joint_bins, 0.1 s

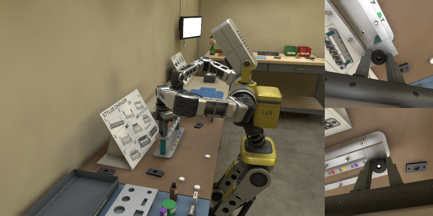R joints 107 37 -104 109 102 -82 74, 411 -127 132, 0 0 -100, -9 -100 0, 29. L joints 110 47 -107 111 -78 83 -72, 409 183 134, 0 0 -100, -72 69 0, 29. Torso joints 402. Base. Camera 87 1332 707, 26 -90 -35, -96 -27 0

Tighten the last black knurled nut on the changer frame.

130 127 126 128 129 129 171 0 125 128 132 128 127 130 86 0 128 128 128 128
